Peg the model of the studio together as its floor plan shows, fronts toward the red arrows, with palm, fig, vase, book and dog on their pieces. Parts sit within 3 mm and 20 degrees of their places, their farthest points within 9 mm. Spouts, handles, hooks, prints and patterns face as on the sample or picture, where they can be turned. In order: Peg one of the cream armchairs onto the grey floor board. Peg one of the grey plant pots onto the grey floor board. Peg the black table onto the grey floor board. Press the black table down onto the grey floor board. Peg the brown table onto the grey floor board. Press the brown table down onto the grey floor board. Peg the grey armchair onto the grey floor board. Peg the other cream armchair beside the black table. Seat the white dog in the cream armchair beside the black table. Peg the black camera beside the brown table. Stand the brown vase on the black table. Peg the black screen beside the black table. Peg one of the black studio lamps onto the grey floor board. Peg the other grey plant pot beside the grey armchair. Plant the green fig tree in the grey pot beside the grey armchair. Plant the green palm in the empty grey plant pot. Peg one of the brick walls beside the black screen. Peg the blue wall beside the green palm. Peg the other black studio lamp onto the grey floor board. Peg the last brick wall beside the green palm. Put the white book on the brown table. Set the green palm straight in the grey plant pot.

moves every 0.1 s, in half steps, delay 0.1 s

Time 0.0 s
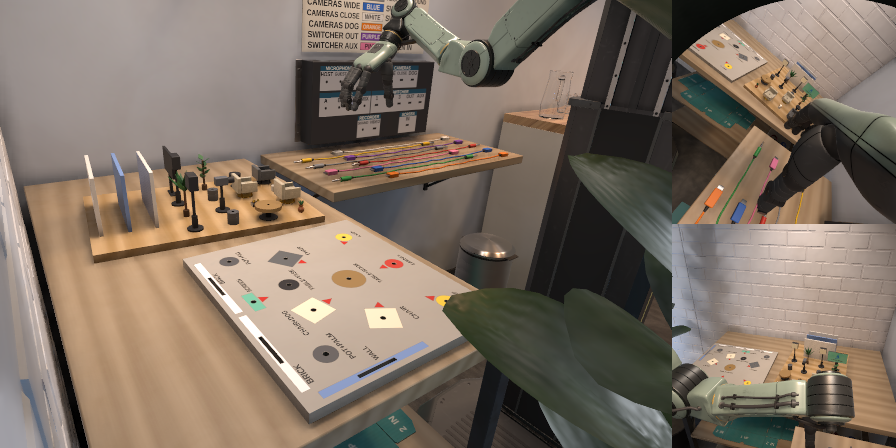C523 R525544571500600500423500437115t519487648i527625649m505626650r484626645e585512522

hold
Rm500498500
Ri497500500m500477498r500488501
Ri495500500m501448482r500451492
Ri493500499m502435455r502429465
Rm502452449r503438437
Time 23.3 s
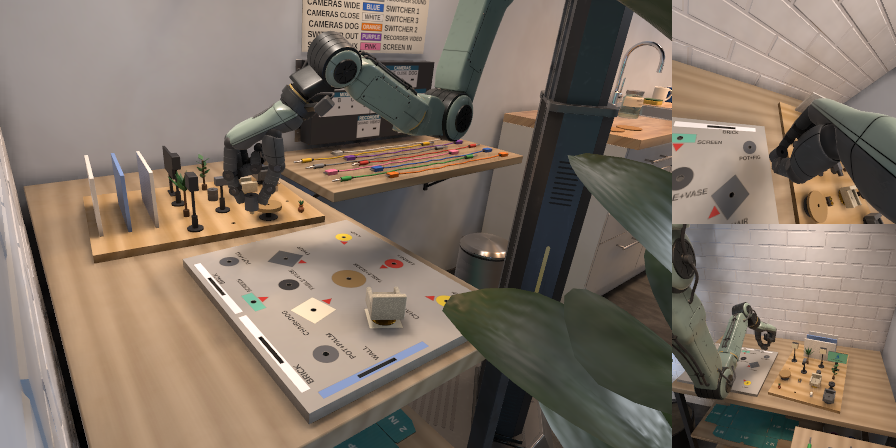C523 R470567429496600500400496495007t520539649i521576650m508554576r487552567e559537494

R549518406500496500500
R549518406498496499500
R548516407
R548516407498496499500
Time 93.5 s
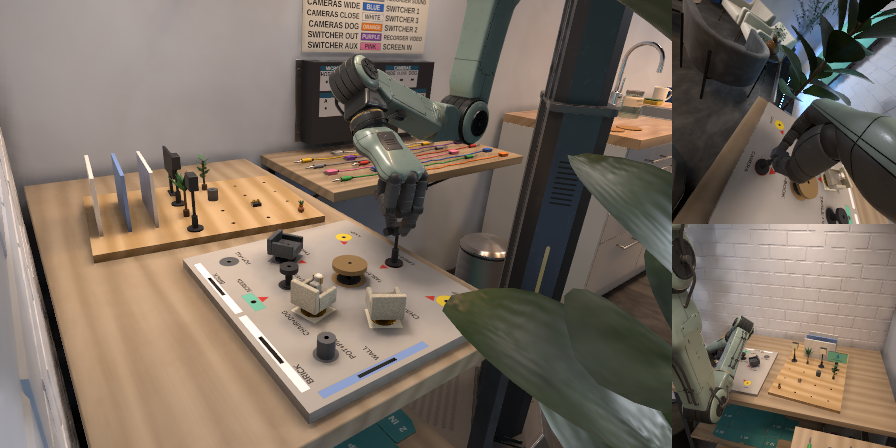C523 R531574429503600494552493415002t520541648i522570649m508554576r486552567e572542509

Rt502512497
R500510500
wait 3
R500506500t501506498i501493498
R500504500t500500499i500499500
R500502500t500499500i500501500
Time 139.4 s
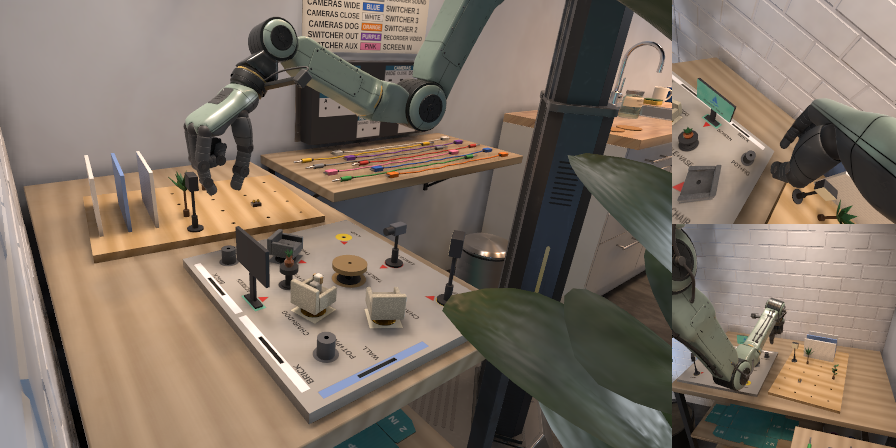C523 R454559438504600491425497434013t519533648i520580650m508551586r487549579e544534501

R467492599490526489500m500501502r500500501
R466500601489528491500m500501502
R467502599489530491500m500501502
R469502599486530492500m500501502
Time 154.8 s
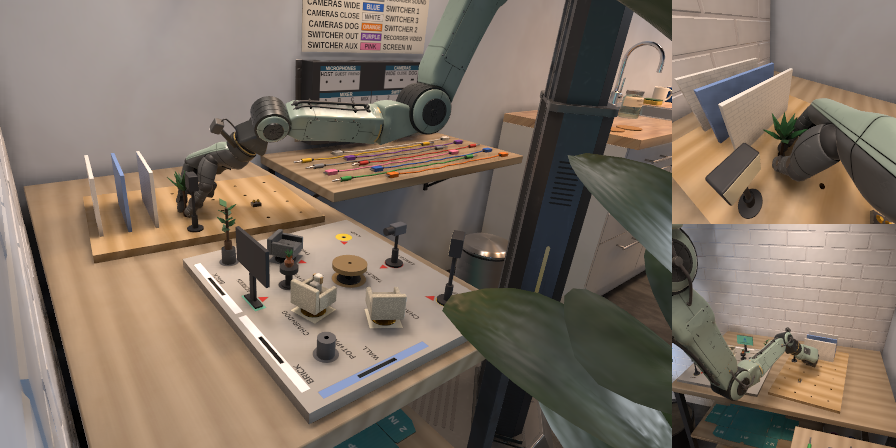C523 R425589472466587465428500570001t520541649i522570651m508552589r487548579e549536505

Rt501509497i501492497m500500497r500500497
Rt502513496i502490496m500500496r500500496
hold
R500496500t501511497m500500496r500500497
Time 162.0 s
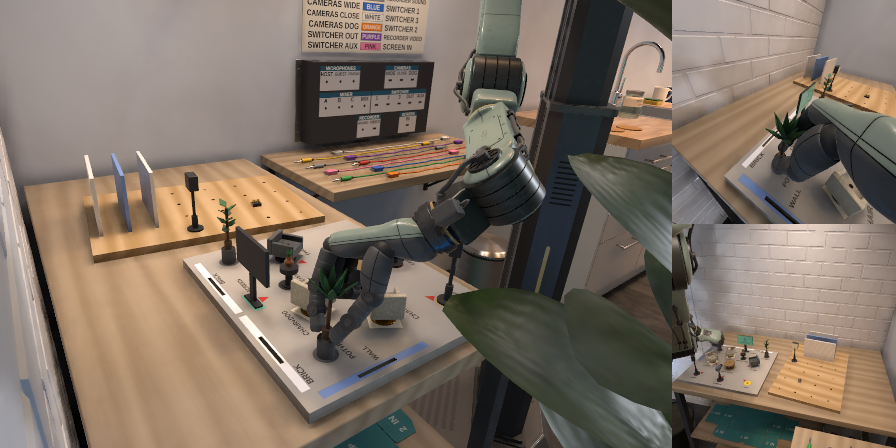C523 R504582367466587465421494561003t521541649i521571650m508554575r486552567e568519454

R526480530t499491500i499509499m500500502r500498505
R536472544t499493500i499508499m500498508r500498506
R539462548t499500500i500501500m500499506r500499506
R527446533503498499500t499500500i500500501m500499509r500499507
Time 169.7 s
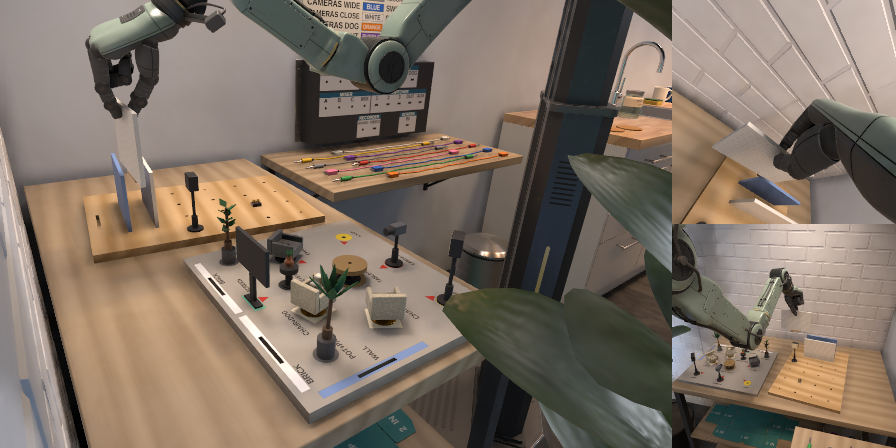C523 R421533431479596518414490450000t520545648i522566650m508554575r486551567e523515481

R580524439498498499500
R582524440498496499500
R581524442
R582526440501498498500
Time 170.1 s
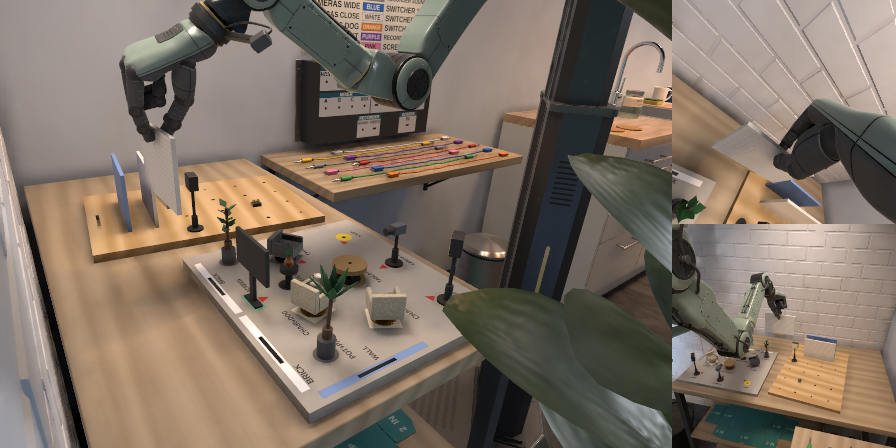C523 R439539418479596517415490449000t520545648i522566650m508554575r486551567e534521478

R579528441501498498500
R574542445
R566554451500498500500
R547570466500496500500
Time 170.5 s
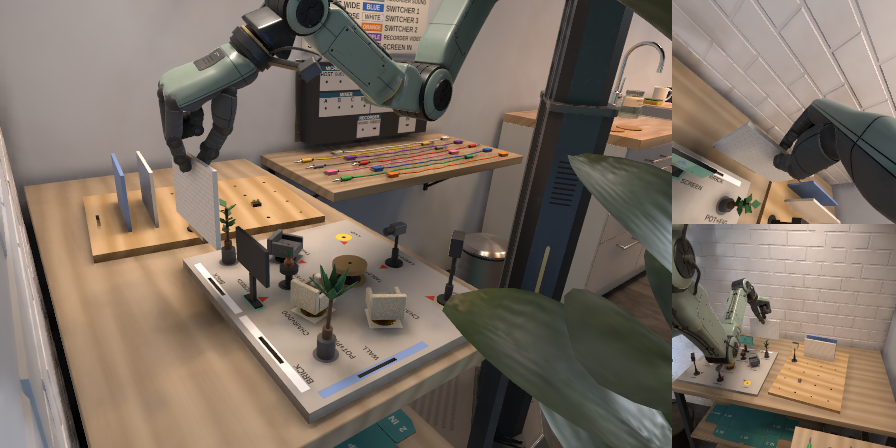C523 R455548406479596517415491448000t520545648i522566650m508554575r486551567e544525475

R527576479
R512564491
R504544498498500499500
R500524500
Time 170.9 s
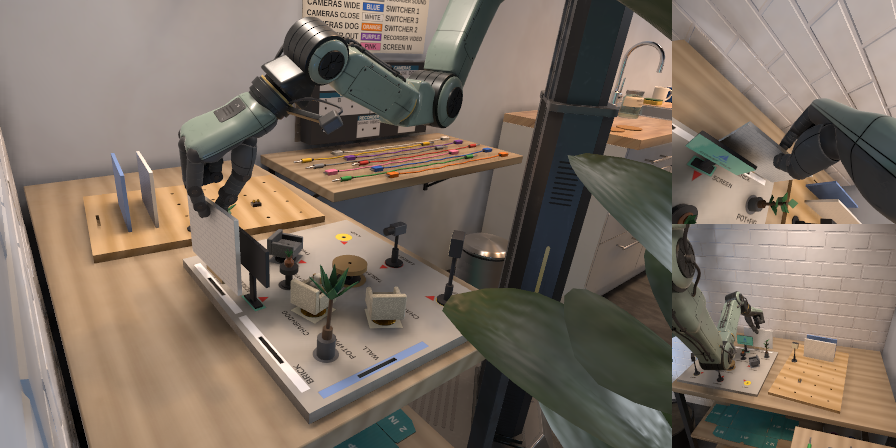C523 R459561403479596517416491447000t520545648i522566650m508554575r486551567e548528477

R499508502
hold
hold
hold
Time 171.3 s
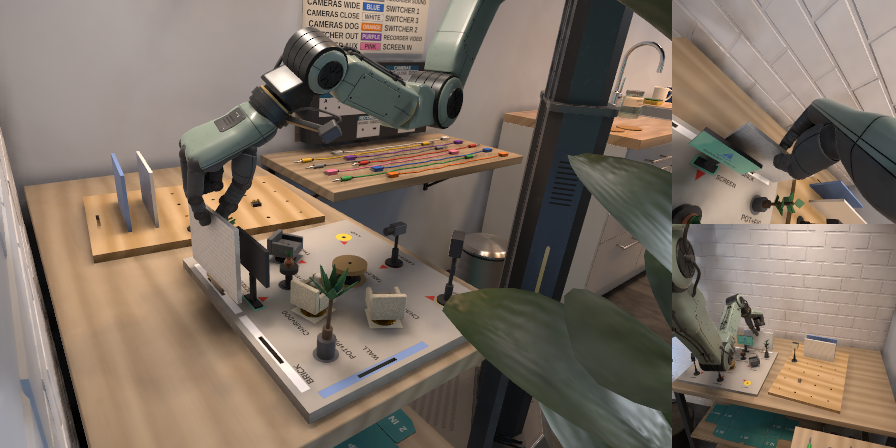C523 R459563403479596517416491447000t520545648i522566650m508554575r486551567e548528477

R500502500500504500500
R503504499502506501500
R503506499
R500508500
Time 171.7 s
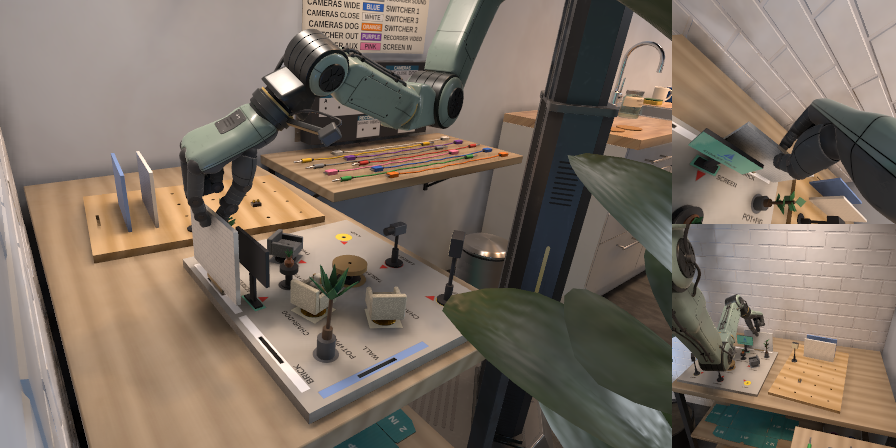C523 R459564403479596518415491449000t520545648i522566650m508554575r486551567e548528477

R500508500
R500508500
hold
hold
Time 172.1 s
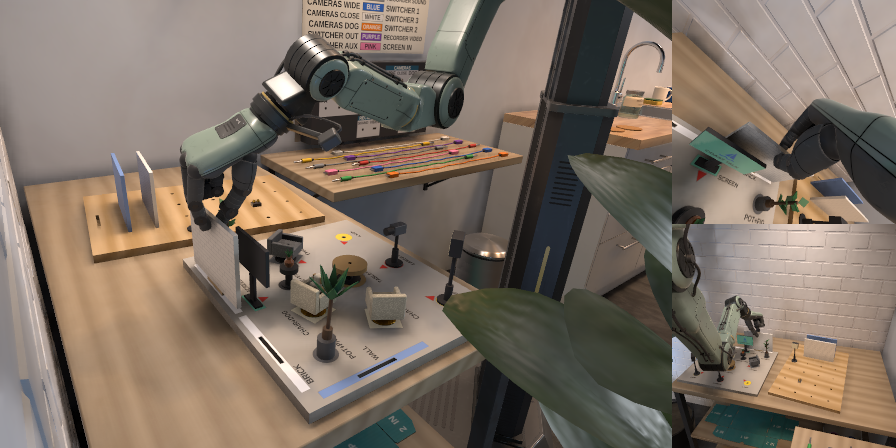C523 R459565403479596518415491449000t520545648i522566650m508554575r486551567e548528477

hold
R500508500t503514495i502486495m500500501
R502514501t503516494i502485494r500501500
R502516501t503517494i503483494
R501516503
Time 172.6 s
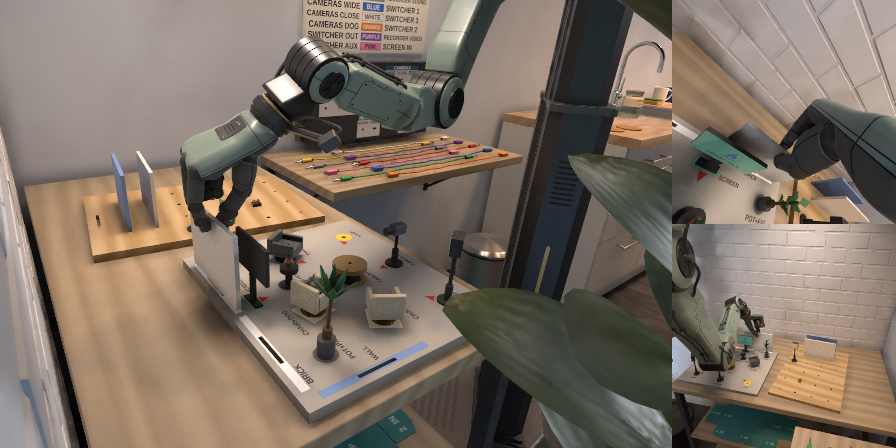C523 R459566403479596518415490449000t520546648i522566650m508554576r486552567e548528477

R499516502m500500499
hold
R502514501
R502514501
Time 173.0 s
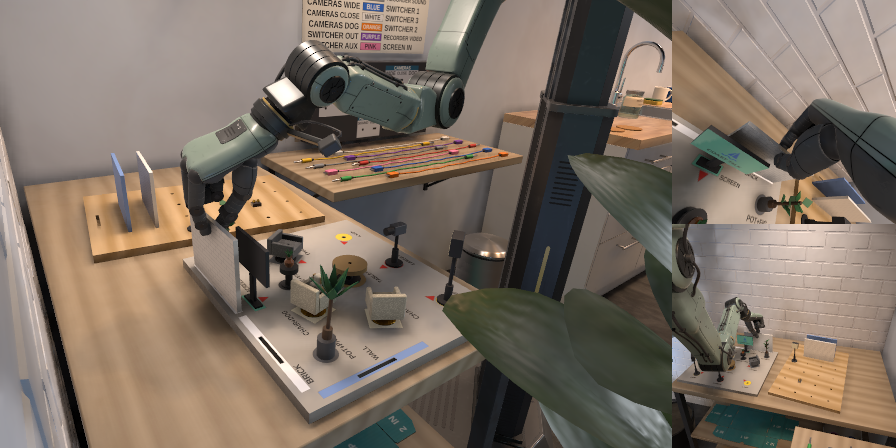C523 R459566402478596517415490449000t520546648i523566650m508554575r486552567e548528477

R501514503
R501516503
hold
hold
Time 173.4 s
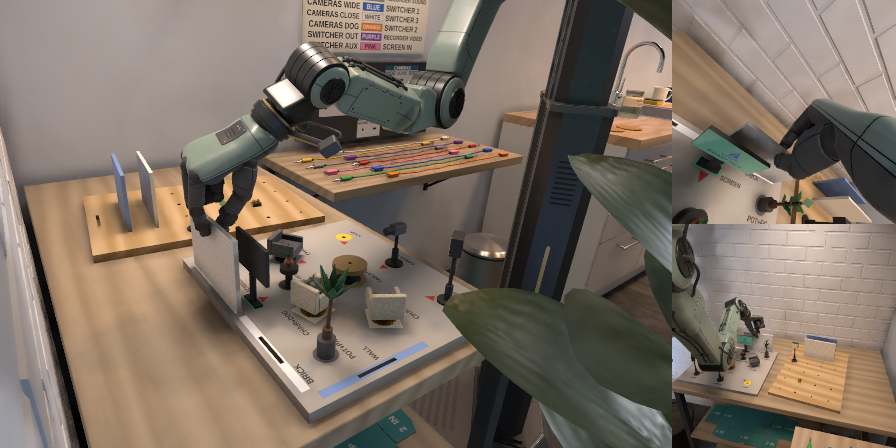C523 R459567402478596517415490449000t519546648i523566650m508554575r486552567e548528477

R501512503t503512496i502487495
R501510503t501504499i500495499
R501508503t500499500i500501500
R501506503
R501502503t500499500
R499496502t500499500i500501500
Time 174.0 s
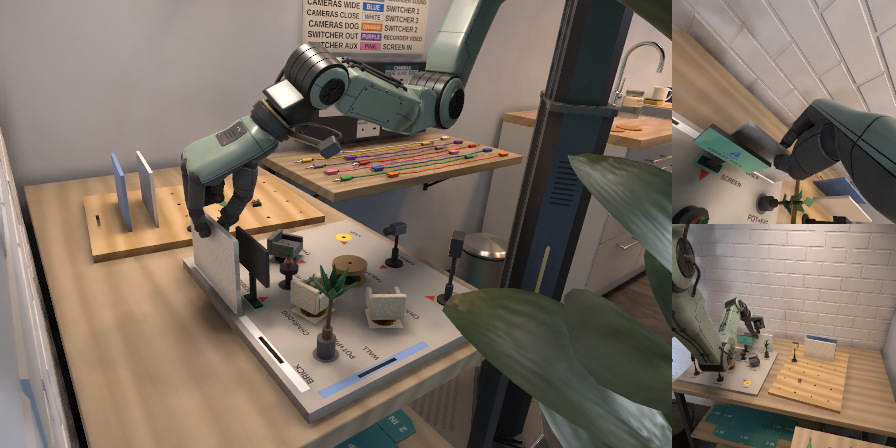C523 R459567403479596518415491449000t519545648i523568650m508554575r486552567e549528477

R500476500t500497500i499503500
R499456502t500499500i499502500m500500501r500500501
R492448509t500496500i499504500r500499501
R479450522498502499500t500495500i499506500m500499506r500498506
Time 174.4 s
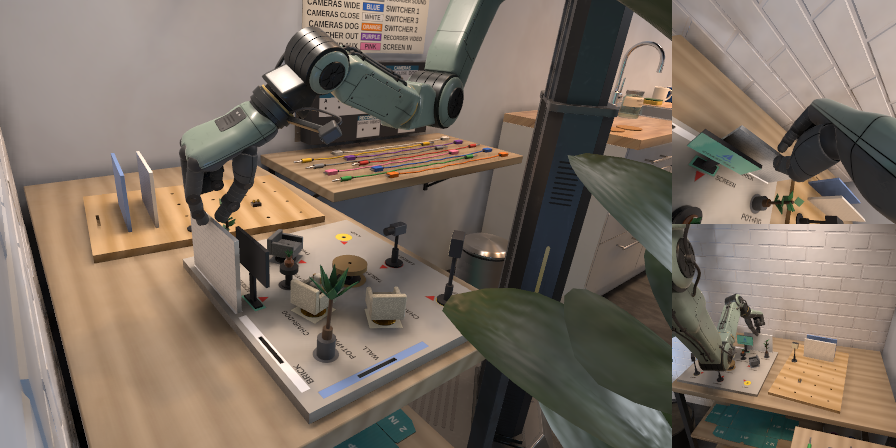C523 R458560404479596518415491449001t519542648i522571650m508554576r486552568e547527477

R458468542498502496500t500494501m500499504r500497508
R440486559496502495500m500499508r500497508
R429496569493502496500m500500504r500499506
R424498573491502495500r500500504
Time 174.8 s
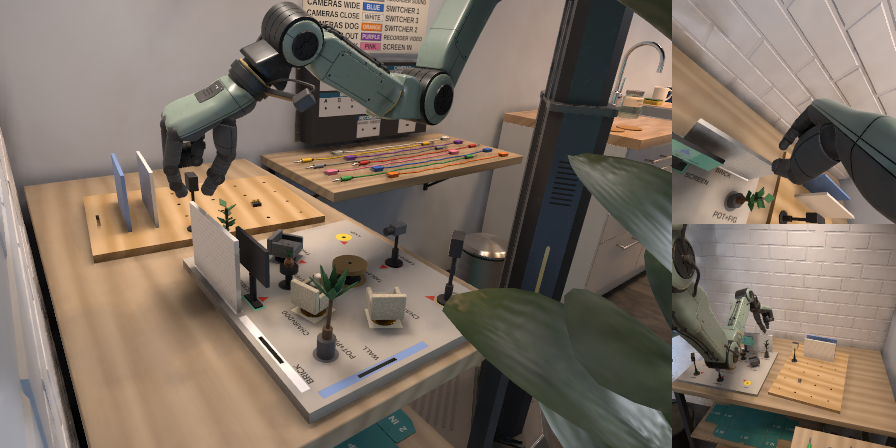C523 R446555415482597515414491451009t519536649i521576650m508553583r487548577e541527481

R423498575491502495500m500500503
R423496575493502496500
R425498576491504495500r500500501
R425498576491504495500m499500503
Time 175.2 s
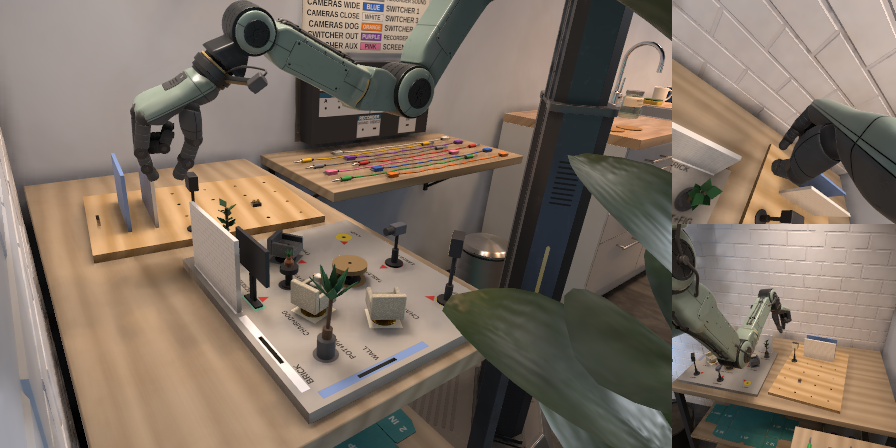C523 R428555433487599508412493453009t519536649i521576650m508553586r487549579e532524488

R423498575490504496500
R423498575490502496500
R425498576491502495500m500500502
R425498576493504496500
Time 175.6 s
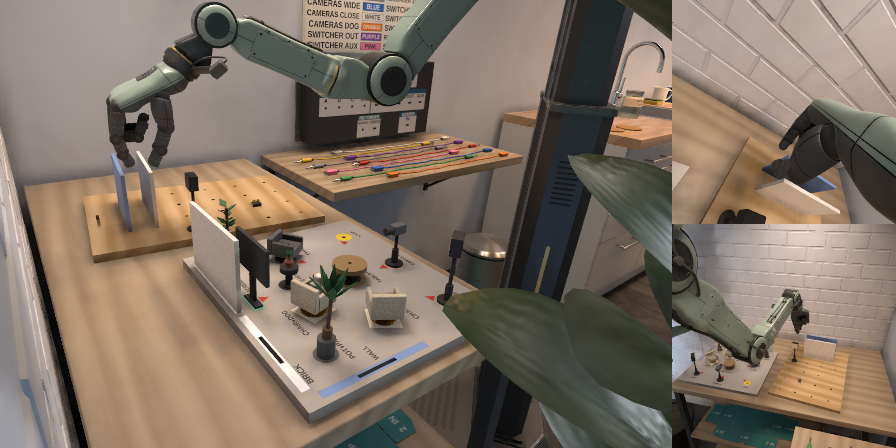C523 R413554447491600502411493455009t519536649i521576650m508553589r487549580e521519494

R424498573492504497500
R428498571492502497500
R439498561494502499500
R454502547
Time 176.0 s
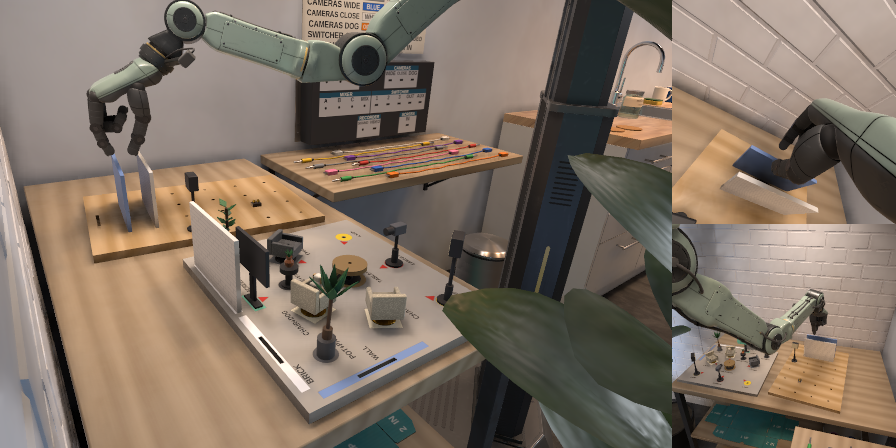C523 R397554462494600497410493457009t519536649i521576650m508553590r487549580e509510501

R474514526
R489522510500500500500
R499518502
R500506500
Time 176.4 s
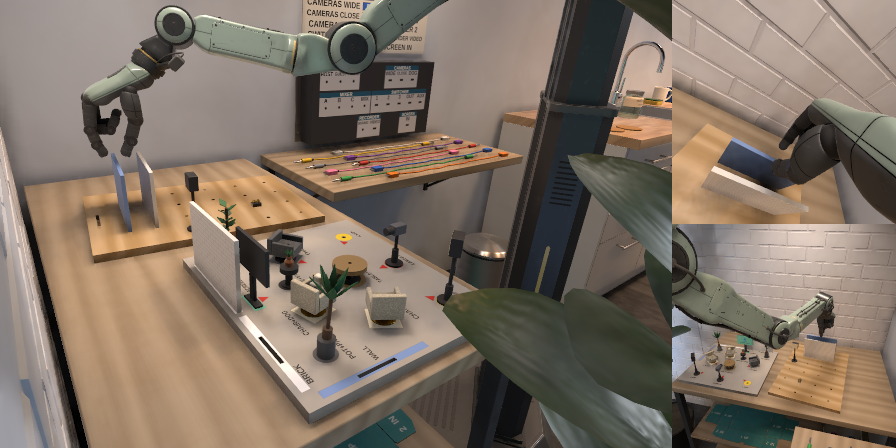C523 R394558466494600497410494457009t519536649i521576650m508553590r487549580e506507503

hold
hold
hold
R500514500
R500530500t501503500i500498500
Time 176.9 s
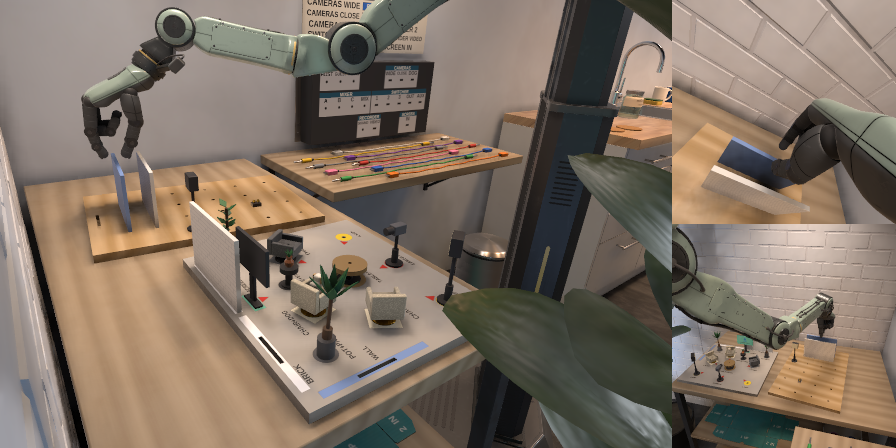C523 R394558466494600497410493457009t519536649i521576650m508553590r487549580e506507503

R502534501t501504499i500497499m500500499
R502528501t501508498i501493498m500500497r500500498
R502522501t500503500i500497500m500500499r500499500
R500516500t500499500i500501500m500500501
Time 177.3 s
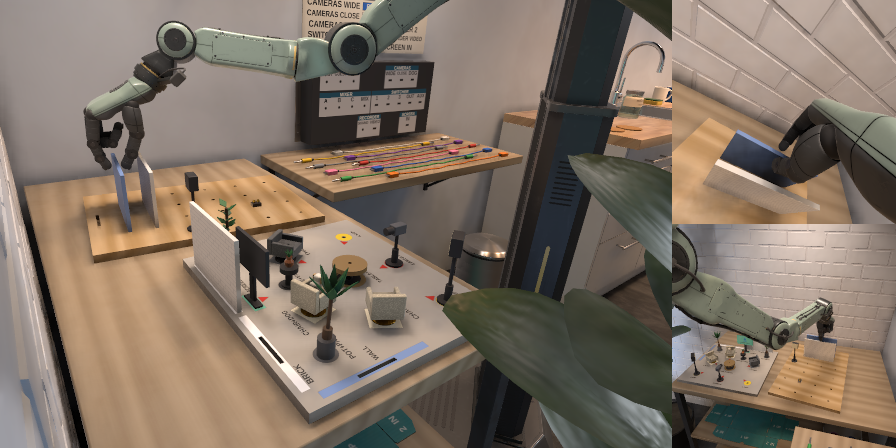C523 R394565466494600497410493457001t520542648i522572649m508553588r487549579e507508503

Rt500502500i500499500m500500501r500500499
Rt499500500i500500501m500500501r500501501
Rt500501500i499500500r500501500
Rt500504499i500496499m500500498r500500499
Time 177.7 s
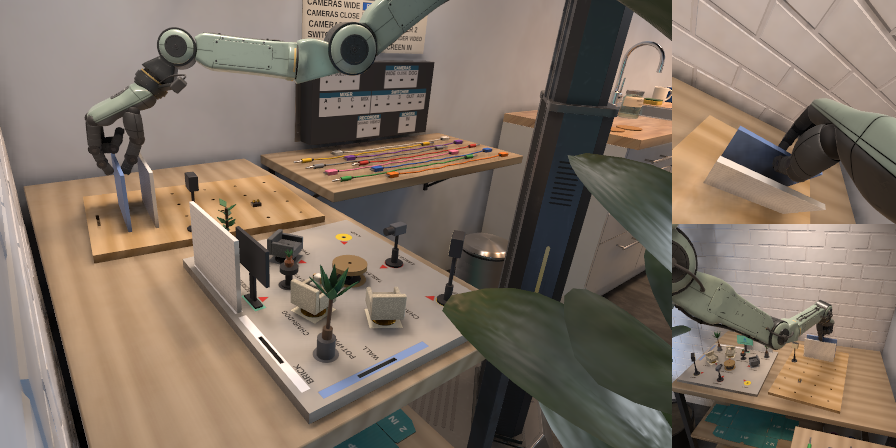C523 R394566466494600497410493457001t520542648i521572650m508553589r487549579e507507503

Rt500501501i500498500m500500501r500500501
Rt500503501i500498501m500500501r500500501
Rt500502501i500498501
Rt500505500i501495500
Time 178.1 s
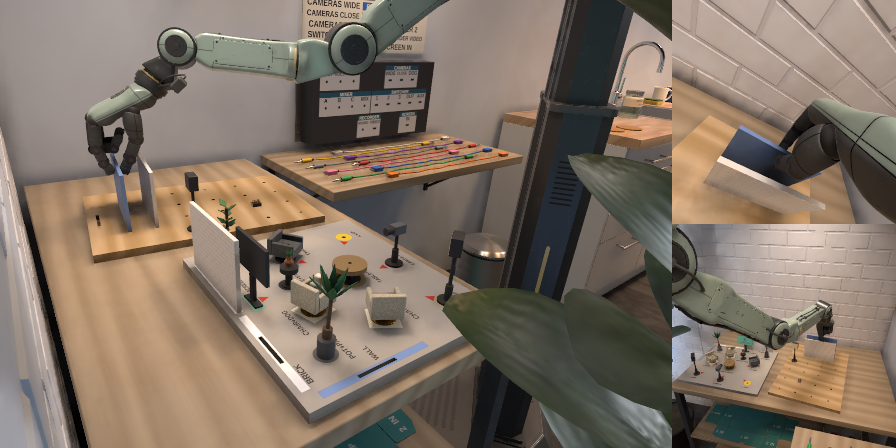C523 R394566466494600497410493457000t520544649i521570650m508552590r487549580e507507503

Rt500506500i501494500
Rt500504498i501496498m500500499r500500499
Rt500508497i501492497m500500496r500500497
Rt501512495i502488495r500500496
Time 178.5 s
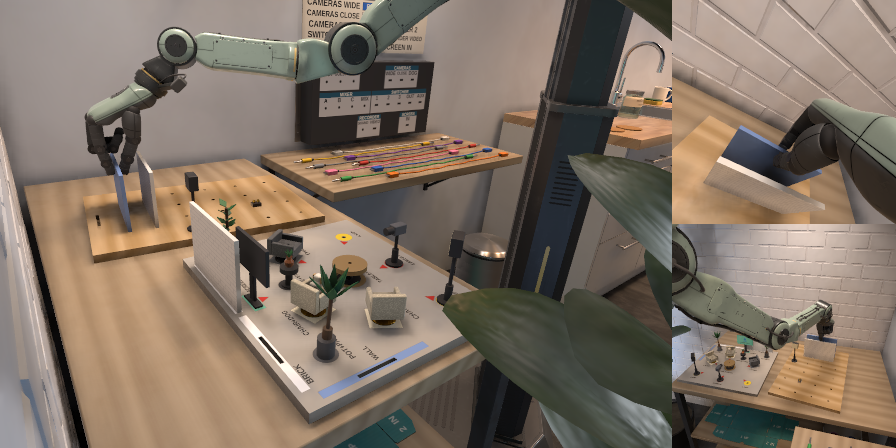C523 R394566466494600497410493457000t520546649i522568651m508553589r487549580e507508503

R500496500i502489496m500500496
R500476500i502488496m500500496r500500497
R500452500m500500496r500500497
R503426499500496500500m500500496r500500497
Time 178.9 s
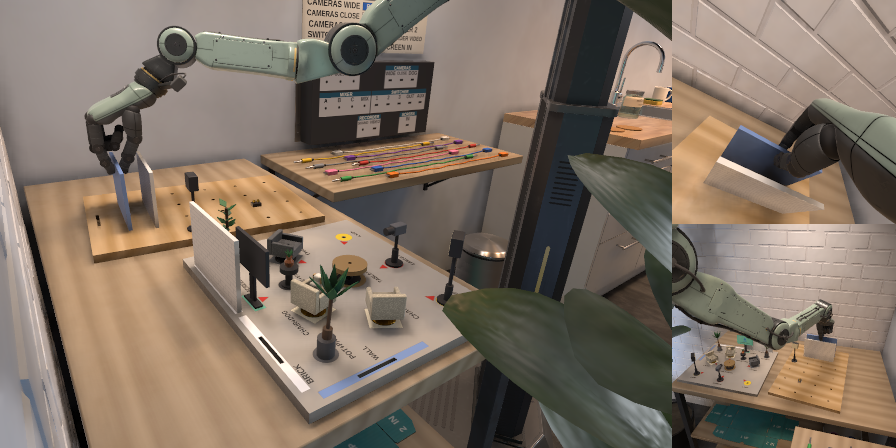C523 R394563466494600497410493457000t519547648i522567650m508553584r487549575e507508503

R508410495500492500500m500500496r500500497
R518402486500488500500m500500496r500501497
R531406472501484498500
R550420458501480498500m500500497r500501497
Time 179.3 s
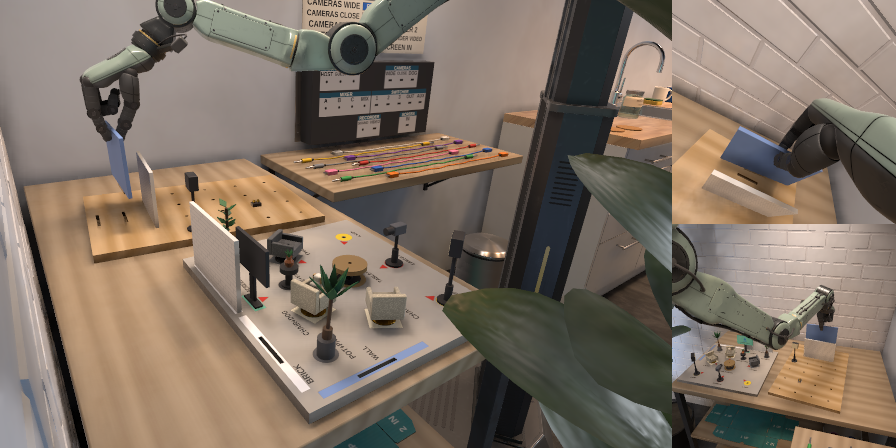C523 R397544464493600496413492451000t519547648i522567650m508553579r487549571e507507502

R564436446501478498500
R574458438499476497500t502512496m500501498r500501497
R579474434499476497500
R581482430499474497500
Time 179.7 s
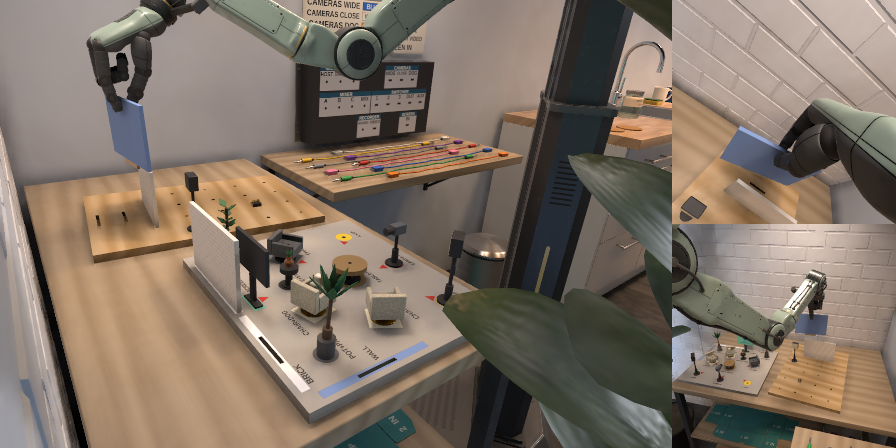C523 R411531452494600496422493438000t519547648i522567650m508553577r487550568e511511498

R583486431501474498500
R584486429501472498500
R584486429499472497500
R583484431498470499500
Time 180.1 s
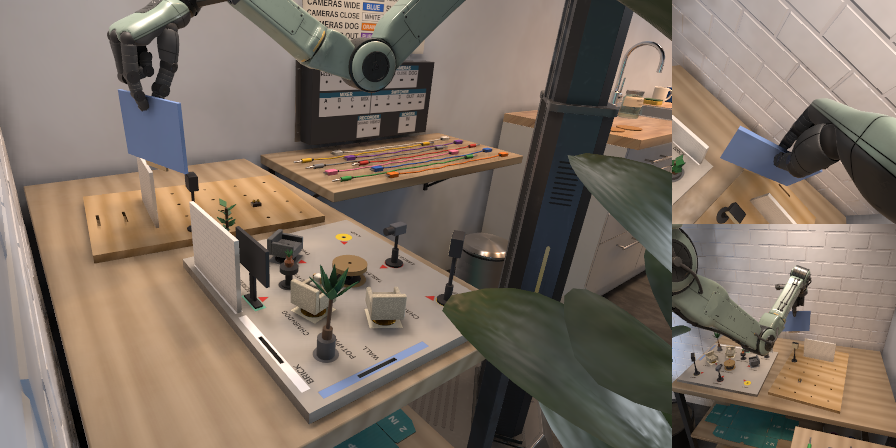C523 R429528437495600495436493424000t520547648i522567650m508554576r487551568e518515492

R583486431499470497500
R583486431499470497500
R581484430498470499500
R584484429499468497500
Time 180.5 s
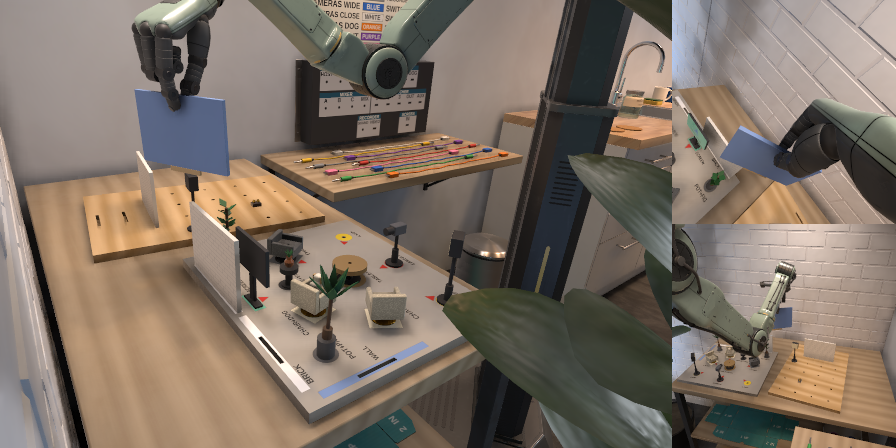C523 R449524420496600494456493410000t520547648i522567650m508554576r487551568e522517487

R584486429501468498500
R581486430500470500500
R582484433498470499500
R582484433499468497500
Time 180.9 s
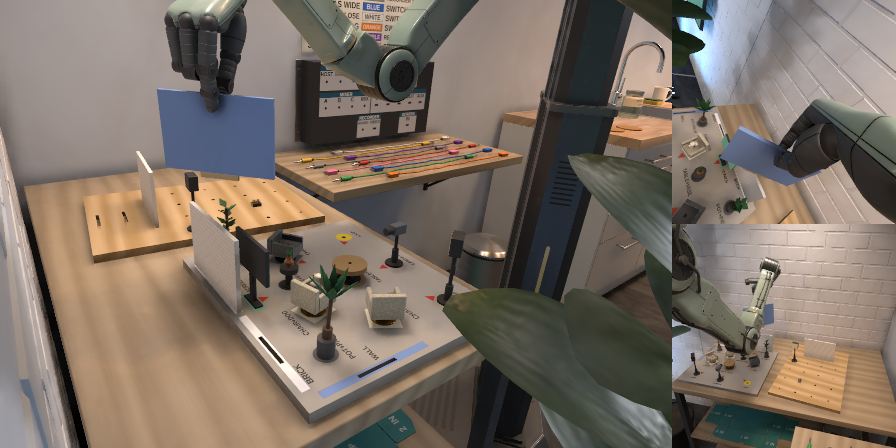C523 R465521407498600494476493403000t520547648i522567650m508554576r487551568e526517479

R580484432501470498500
R581484430501470498500
R582484433498470499500
R582484433498472499500
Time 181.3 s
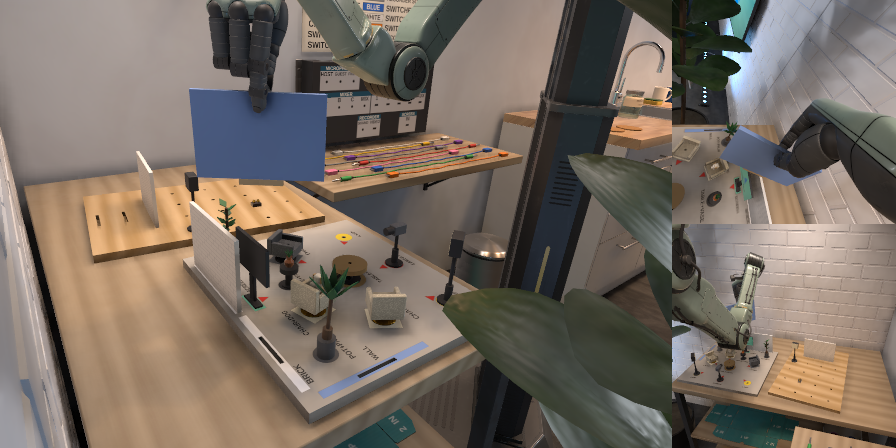C523 R483518392500600494499494400000t520547648i522567650m508554576r487551568e530514470

R582484433498472499500
R582484433498472499500
R580486432498474499500
R579496434500474500500
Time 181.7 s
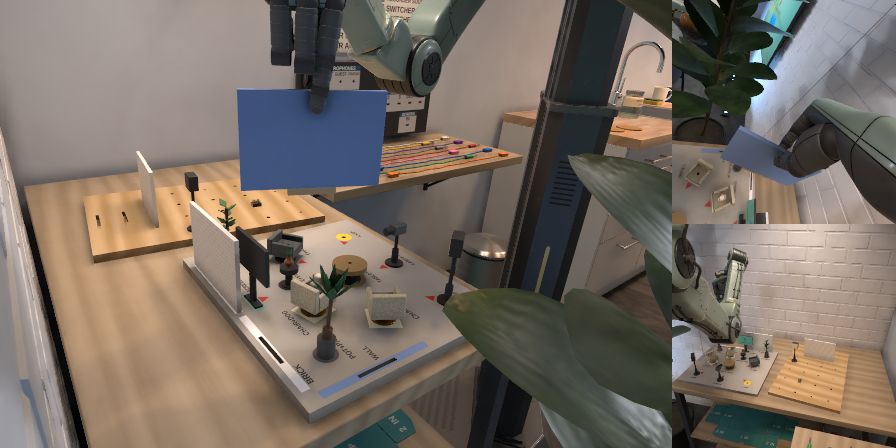C523 R501515377501600494520493402000t520547648i522567650m508554576r487551568e534510461

R578514435500476500500
R565540444498478499500
R551564459498478499500
R531586477498480499500
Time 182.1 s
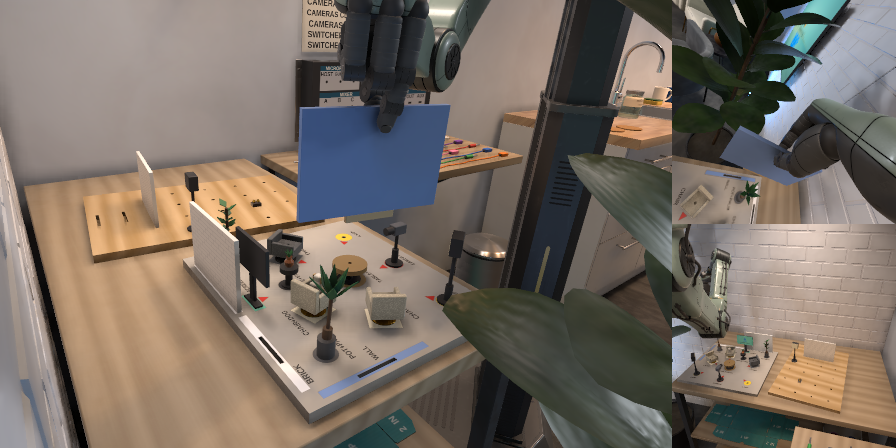C523 R516520364502600494537494407000t520547648i522567650m508554576r487551568e541509455

R514600490498482499500t503511496m500500499r500501500
R502606497498484499500
R499608502498486499500
R498602503
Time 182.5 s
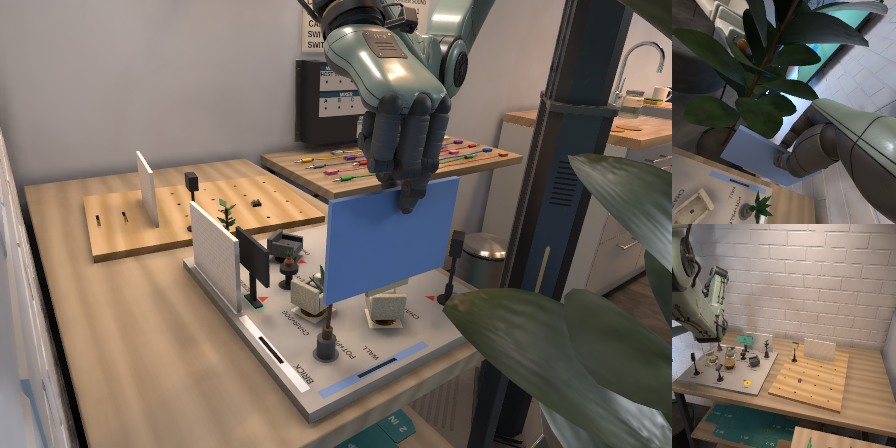C523 R520542361504600495550494413000t520546648i522567650m508554576r486552567e543513457

R499592502
R499570502499500502500
R499546502
R499524502
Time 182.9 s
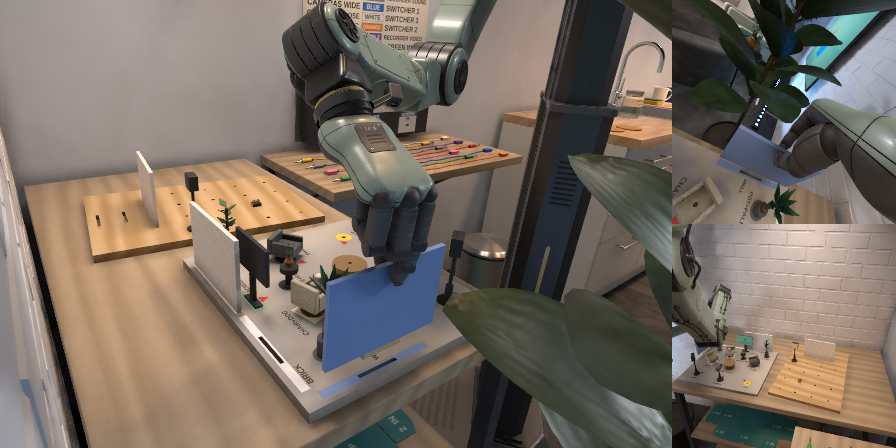C523 R520560361504600494552493415000t520546648i522567650m508554576r486552568e544515459

R500510500500500500500
R500502500
hold
hold
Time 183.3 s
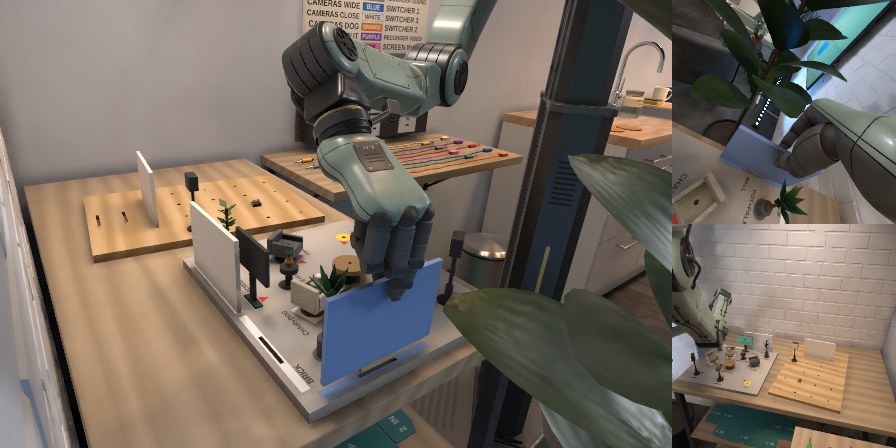C523 R520563361504600494552493415000t520546648i522567650m508554576r486552568e544515459

R498502503496500500500
R497506505492500497500
R497508505
R499506502
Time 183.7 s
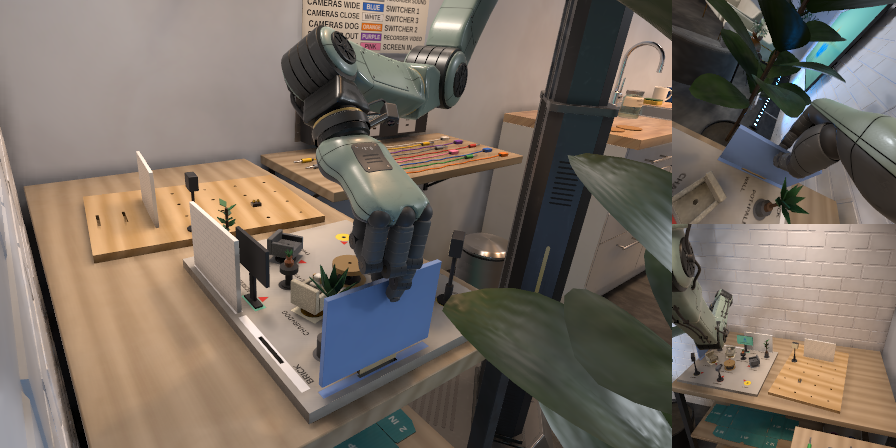C523 R519564362505599491552490415000t520546648i522567650m508554576r486552568e544516461

R500508500
R500508500
R500504500
hold
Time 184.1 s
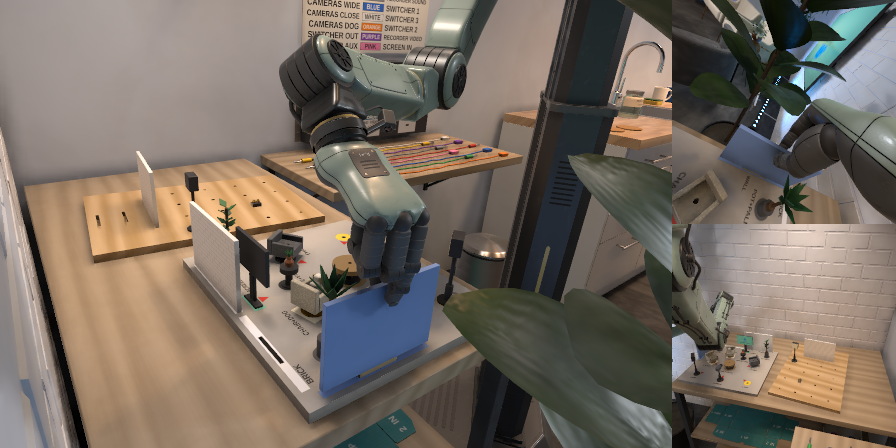C523 R519565362505599491552490415000t520546648i522567650m508554576r486552568e544516461

hold
R500506500t503517495i503484494
R500512500t503519494i503482493
R500516500
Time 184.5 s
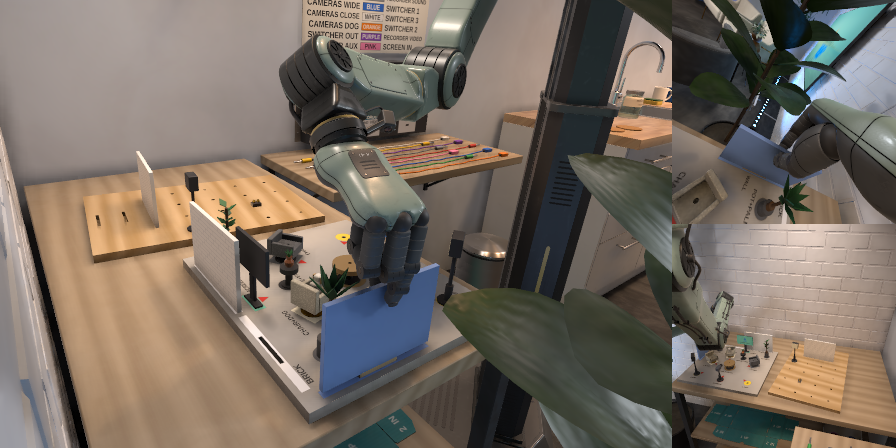C523 R519565362505599491552490415000t520547648i522567650m508554575r486552568e544516461

R502516501i503481492
hold
R502512501
R500512500
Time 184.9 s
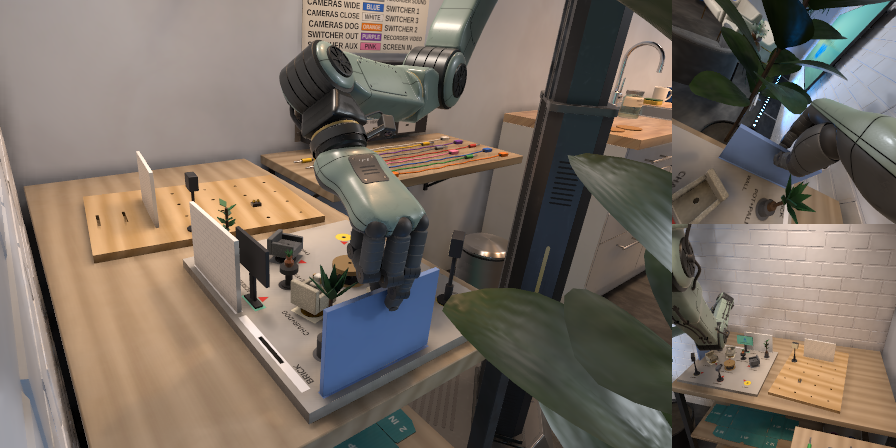C523 R519567361505599491552489415000t521548649i523567650m508554575r486552568e544516461

R499514502
R499514502
hold
hold
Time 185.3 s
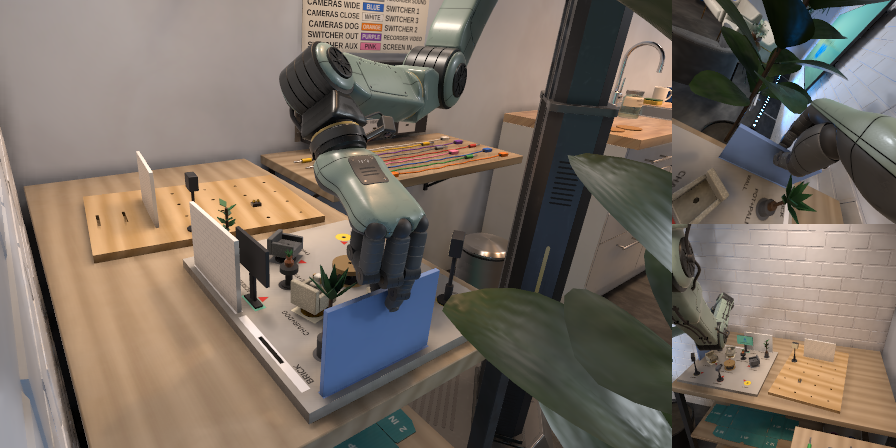C523 R519567362505599490552489415000t521548648i523567650m508554575r486552568e544516461

hold
R500512500t501509497i500490497
R500508500t500501500i500499500
R500506500t500499500i500501500
R500504500
R500502500t500499500i500500499
